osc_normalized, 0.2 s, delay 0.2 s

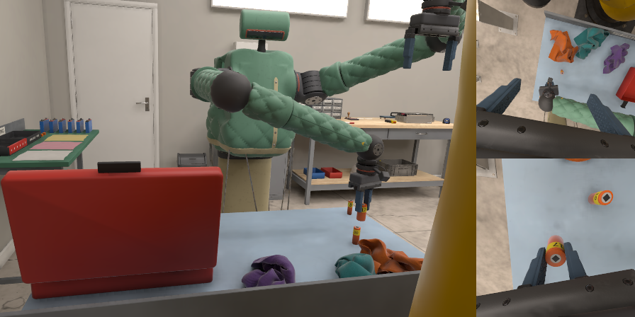R 609 232 87, 1 1 -100, 33 -95 0, 29. L 806 237 552, 0 0 -100, 0 -100 0, 110. Base. Camera 1623 -450 504, -95 23 -22, 22 97 4

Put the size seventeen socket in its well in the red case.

[0.005, -0.227, 0.093, 0.001, -0.004, -0.042, 0.65, 0.000, 0.000, 0.000, 0.000, 0.000, 0.000, -1.00, 0.000, -0.001, -0.001]
